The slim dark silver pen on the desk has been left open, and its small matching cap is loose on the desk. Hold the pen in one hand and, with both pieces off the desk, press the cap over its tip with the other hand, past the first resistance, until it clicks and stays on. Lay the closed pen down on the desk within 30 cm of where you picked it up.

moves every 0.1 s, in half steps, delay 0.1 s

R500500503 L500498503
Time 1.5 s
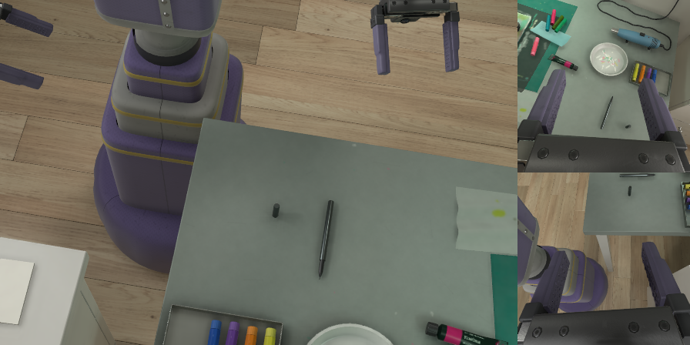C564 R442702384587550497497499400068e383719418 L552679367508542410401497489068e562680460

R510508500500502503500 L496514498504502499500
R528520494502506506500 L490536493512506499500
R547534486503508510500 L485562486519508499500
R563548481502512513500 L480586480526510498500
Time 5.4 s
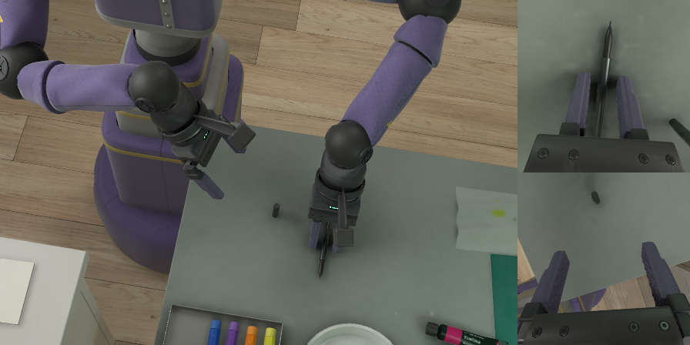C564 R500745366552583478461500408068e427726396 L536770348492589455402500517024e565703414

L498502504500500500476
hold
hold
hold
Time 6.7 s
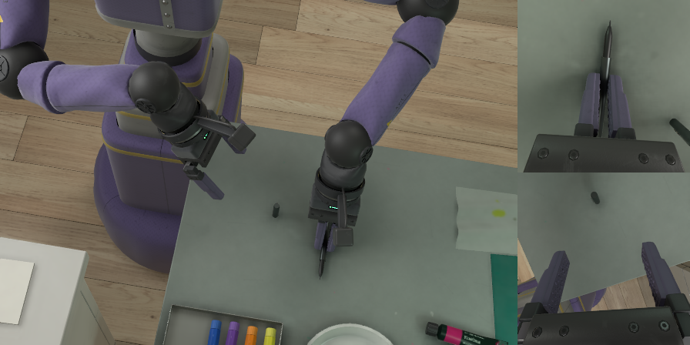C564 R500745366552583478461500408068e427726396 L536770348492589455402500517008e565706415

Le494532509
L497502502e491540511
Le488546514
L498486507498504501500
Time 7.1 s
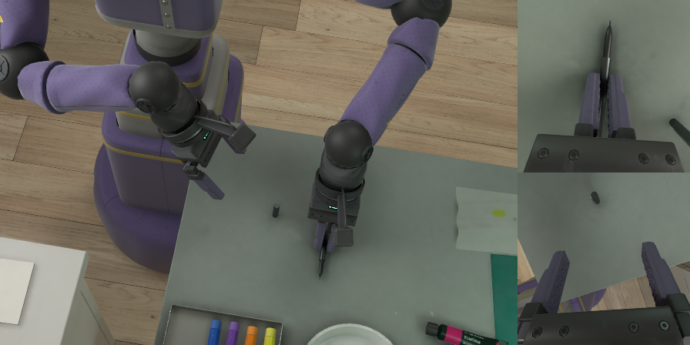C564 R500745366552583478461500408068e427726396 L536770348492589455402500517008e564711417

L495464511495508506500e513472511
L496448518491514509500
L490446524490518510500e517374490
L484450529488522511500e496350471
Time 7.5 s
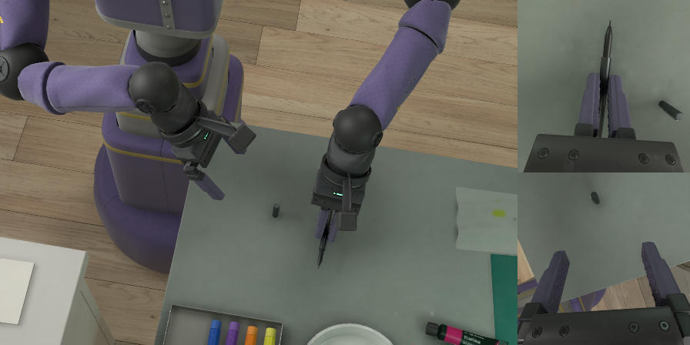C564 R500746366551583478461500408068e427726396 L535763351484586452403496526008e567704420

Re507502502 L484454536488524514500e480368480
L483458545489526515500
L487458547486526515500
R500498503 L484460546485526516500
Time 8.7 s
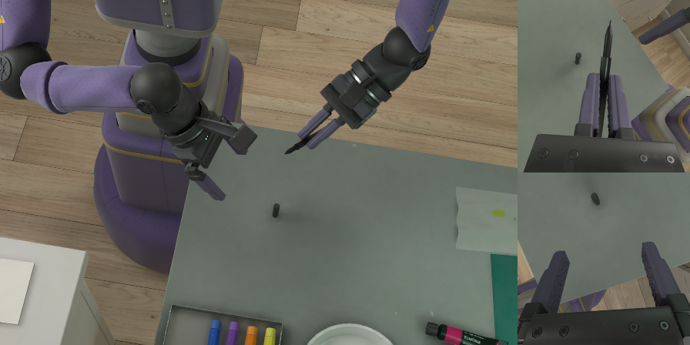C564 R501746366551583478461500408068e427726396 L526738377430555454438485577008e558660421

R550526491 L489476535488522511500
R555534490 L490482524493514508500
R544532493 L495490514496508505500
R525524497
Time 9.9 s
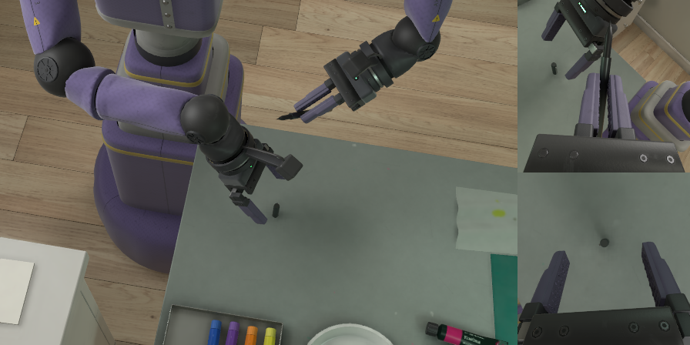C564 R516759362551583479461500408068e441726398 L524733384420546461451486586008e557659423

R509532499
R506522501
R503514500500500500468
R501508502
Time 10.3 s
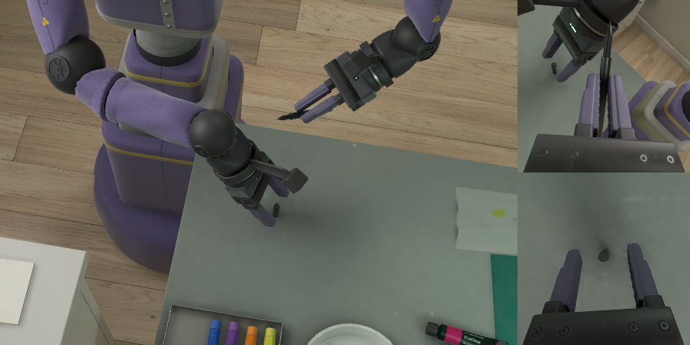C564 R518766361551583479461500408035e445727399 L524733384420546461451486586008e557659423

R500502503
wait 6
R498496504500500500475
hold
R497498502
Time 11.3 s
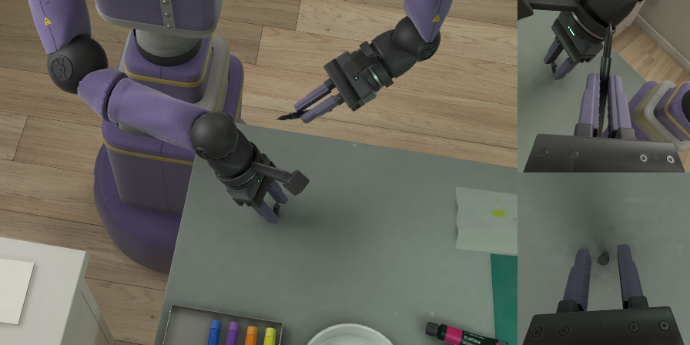C564 R519766361551583479461500408025e445727400 L524733384420546461451486586008e557659423

hold
hold
hold
R498488504502500496500
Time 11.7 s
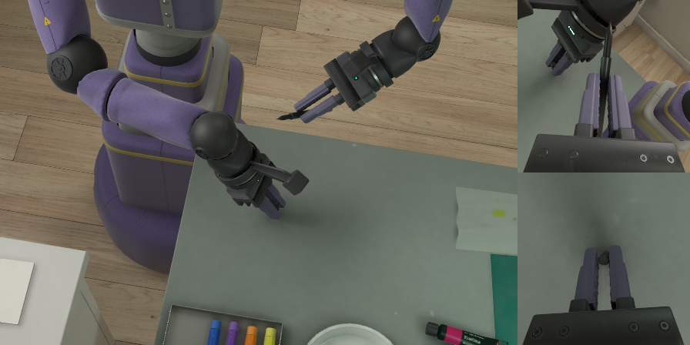C564 R519766361551583479461500408010e445727400 L524733384420546461451486586008e557659423

R496470508506502488500
R492450513511502482500
R487436517518500477500
R485428516522500472500
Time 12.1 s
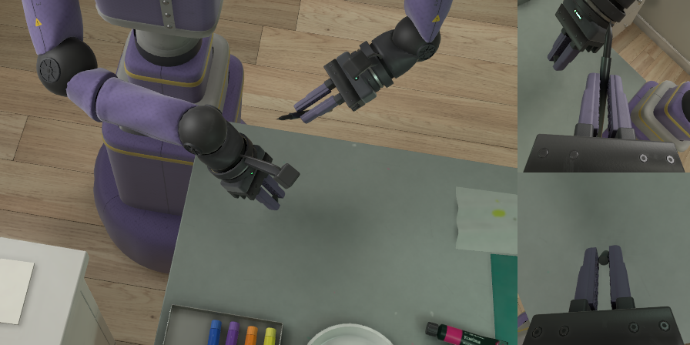C564 R518759363559579484461511409010e442728399 L524733384420546461451486586008e557659423

R483426517520500470500
R480426520520500470500e477508502
R480424520522500469500
R480426520522500469500
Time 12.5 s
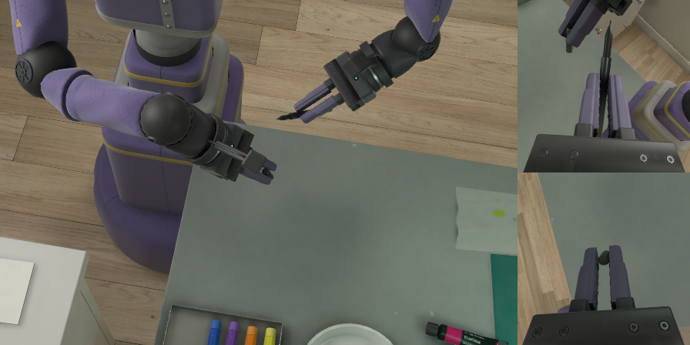C564 R514742366575565495466533412010e434729399 L524733384420546461451486586008e557659423

R480428520522500472500
R481430519522500472500
R484434519522500469500
R493446520522500469500
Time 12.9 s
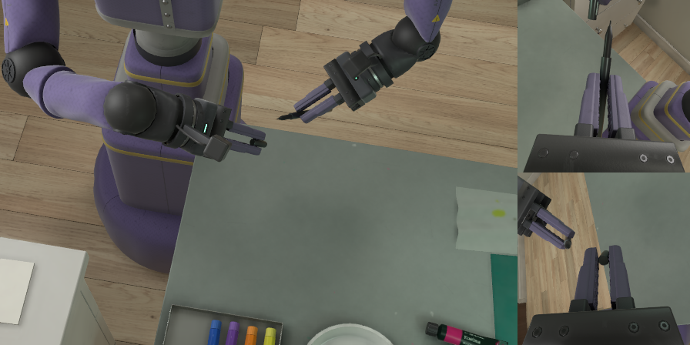C564 R509727370588547504475554420010e430731399 L524733384420546461451486586008e557659423

R501464522522500469500
R509482519518500474500
R511498515513500483500
R507504510506500491500
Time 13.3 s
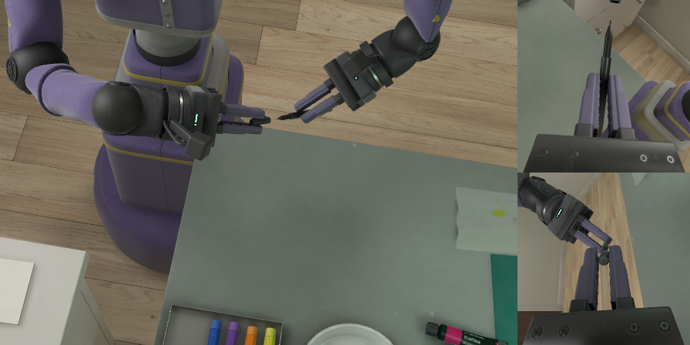C564 R510720374596528510487569429010e430735403 L524733384420546461451486586008e557659423

R502502506502500496500
L497498502
hold
hold
R501500502
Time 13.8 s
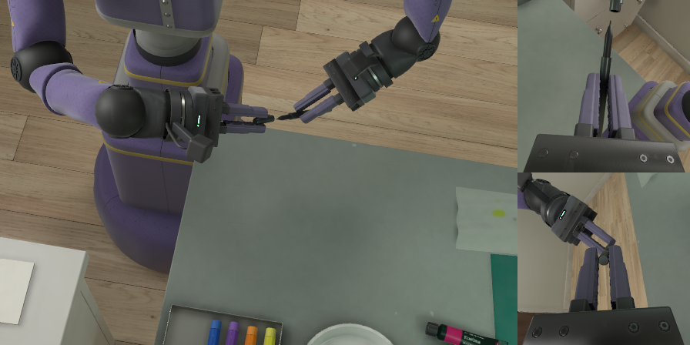C564 R511721374596525510489571430010e431736405 L524733384420546461451486586008e557659423

R504502502
R505504506
R507506510
R511508512
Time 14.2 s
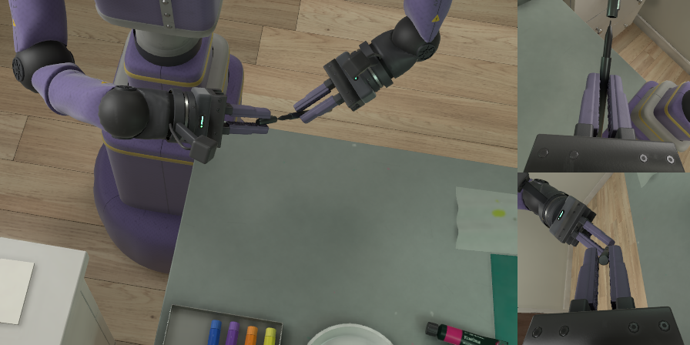C564 R512722375596525510489571430010e431737405 L524733384420546461451486586008e557659423

R511510512
R512512513
R513512515
R512510513
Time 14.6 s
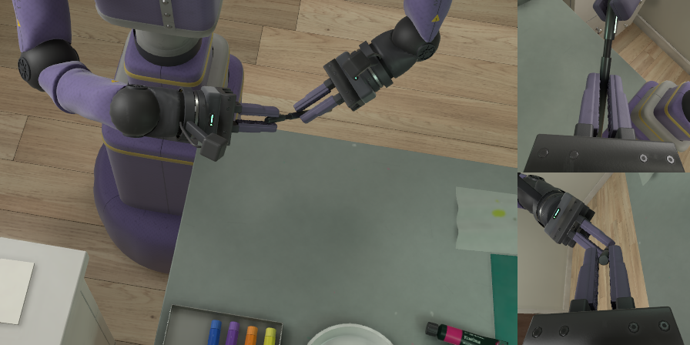C564 R516725377596525510489571430010e433738406 L524733384420546461451486586008e557659423

R511508512
R510508510
R507508510
R507508510
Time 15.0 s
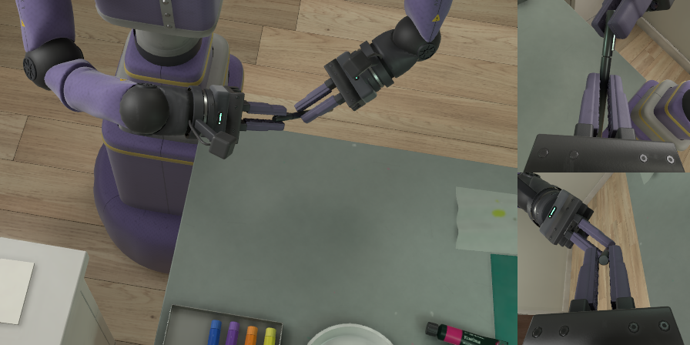C564 R518726379597524510489571430010e434739408 L524733384420547462450486586008e557659423

R507506510
hold
hold
R497498502
R490492497
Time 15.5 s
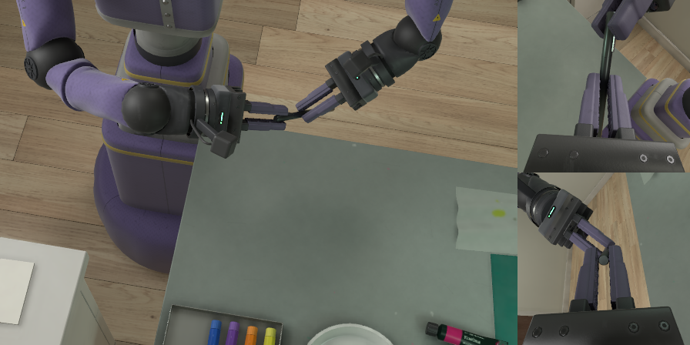C564 R518727379597524510489571430010e434739408 L524733384421547462450486586008e557659423

R490492497
hold
hold
R497496502500500500520
hold
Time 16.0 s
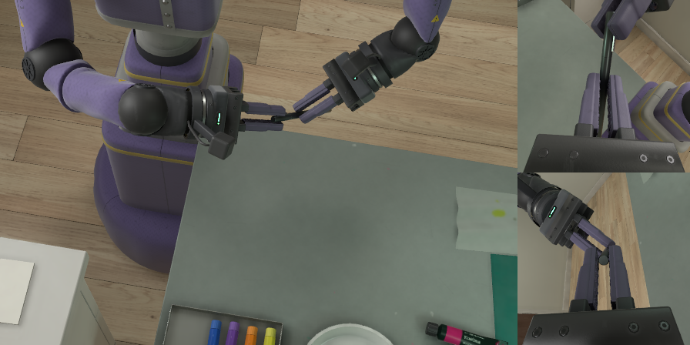C564 R517726378596525510489571430010e434739407 L523733383420546461451486586008e557659423

hold
hold
R496498501 L500502503500500497500
R482494499e498502501 L504516499502496493500
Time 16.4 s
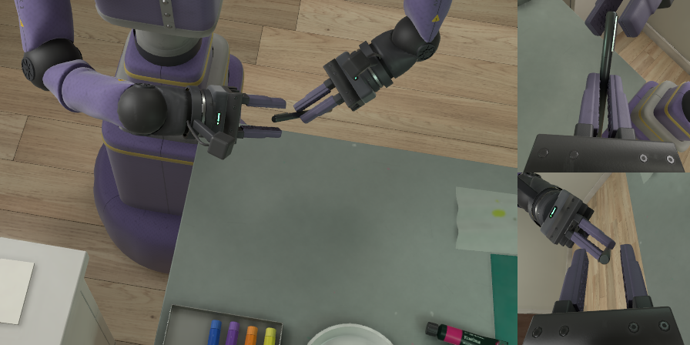C564 R517726378596525510489571430030e434739407 L524733384420546461451486586008e557659423

R468486496500500500504 L510530493506492488500
R451480494 L504540478510488480500
R439474488 L497546462514484475500
R437468484 L491548454514482472500
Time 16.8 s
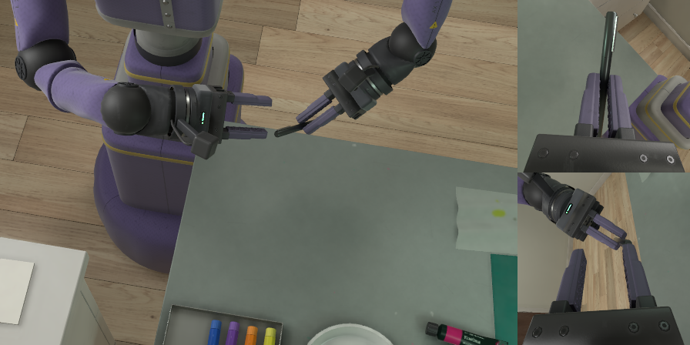C564 R510723377596525510489571430034e430739407 L525739381427555460445487582008e559661421

R442466485 L490546453514482472500
R456472490 L490544453514484472500
R471480494 L490544453513484473500
R485488496 L490548453513482473500
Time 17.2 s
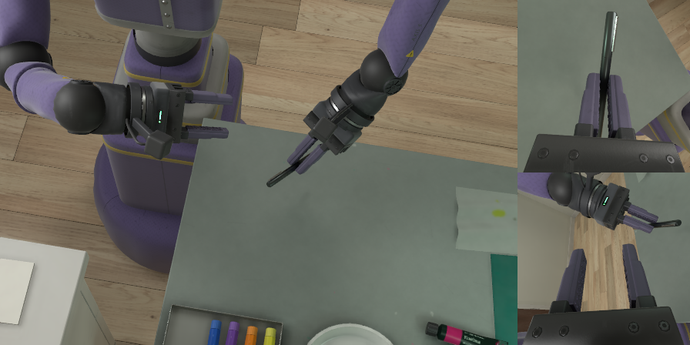C564 R498717373596525510489571430034e423736405 L523750370445573460433490573008e560667415

L489550458514482475500
R498498504 L493552473512486479500
L498552487507490482500e503556473
L500542497505492489500e504550485
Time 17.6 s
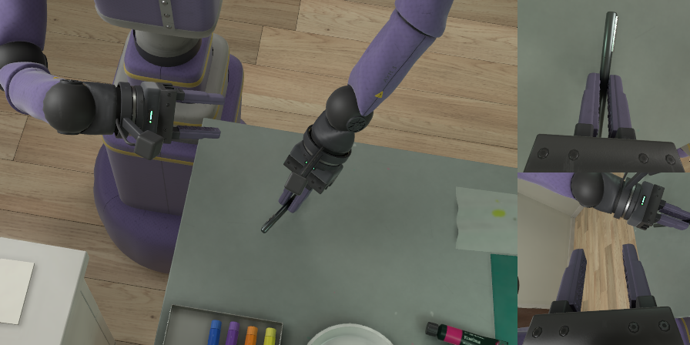C564 R497716372596525510489571430034e422735404 L521762360465586463423496564008e559676405

L501530502502494493500e503532490
L500518503502498496500e496522488
L498508504e496510491
L498502504e494504492
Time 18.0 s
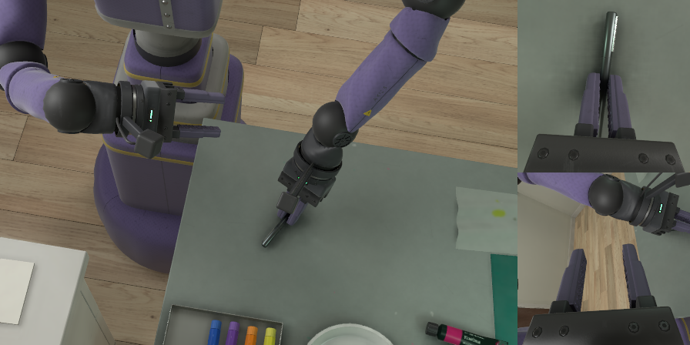C564 R497715373596525510489571430034e422735404 L522770360471589464421499561008e561685403

L500498503499500498500e494502492
hold
hold
hold
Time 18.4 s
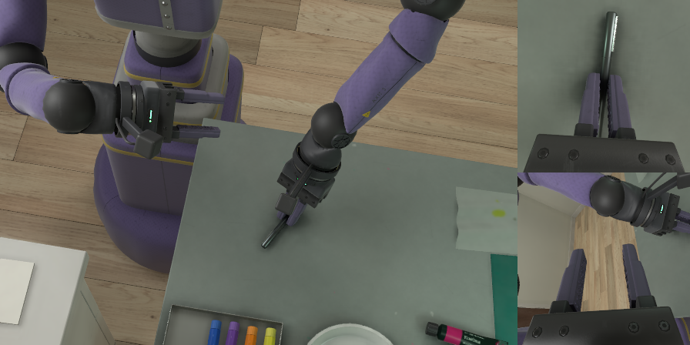C564 R497715372596525510489571430034e422736404 L522770359472589464421500561008e561685403

L498498504
L498498504500500500518
hold
hold
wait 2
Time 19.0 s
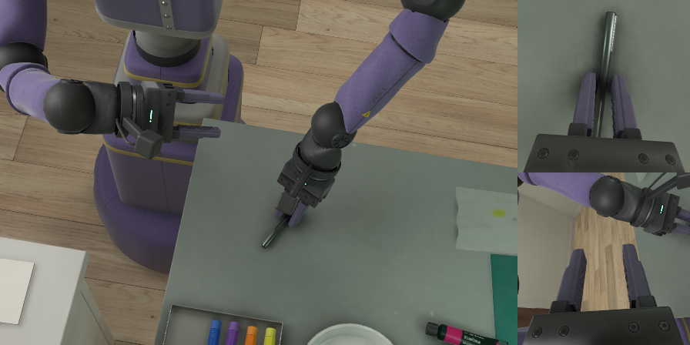C564 R497716372596525510489571430034e422736404 L522770360472589464421500561022e561686403

hold
L500490503
L501474504
L499458508500500500504
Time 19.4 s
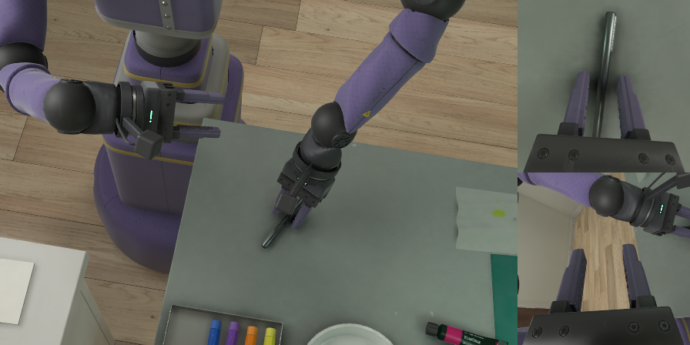C564 R497716372596525510489571430034e422736404 L522770360472589464421500561026e561685404

L496444515
L496438522500500500507
L497438527
L498446524e479438515
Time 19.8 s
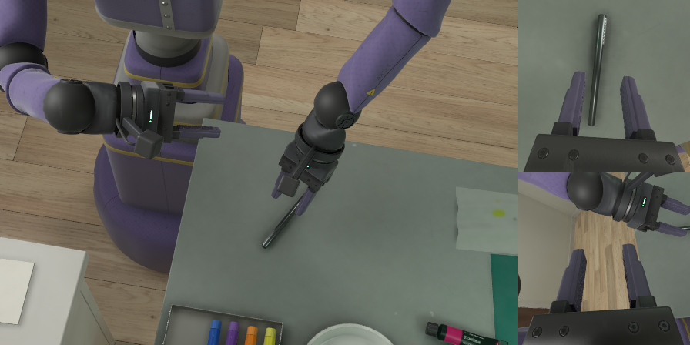C564 R497716372596525510489571430034e422736404 L522758362472589464421500561033e559673407

L499460518
L498476514
hold
hold
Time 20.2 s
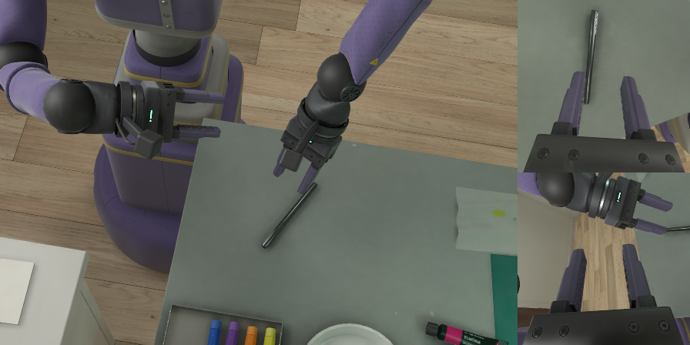C564 R497716373596525510489571430034e422735404 L522749366472589464421500561033e556663411

hold
hold
L498498504
hold
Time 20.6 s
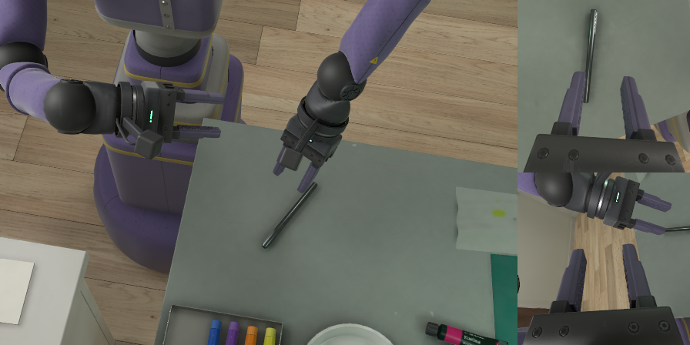C564 R497716372596525510489571430034e422735404 L521749366472589464421499561033e555662411

hold
hold
hold
hold
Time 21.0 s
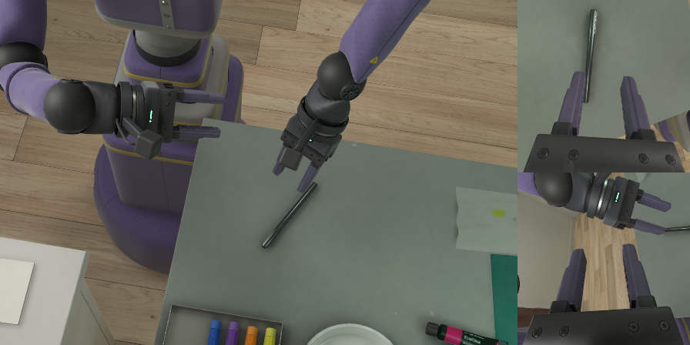C564 R497716372596525510489571430034e422735404 L521749366472589464421499561033e555662411

done
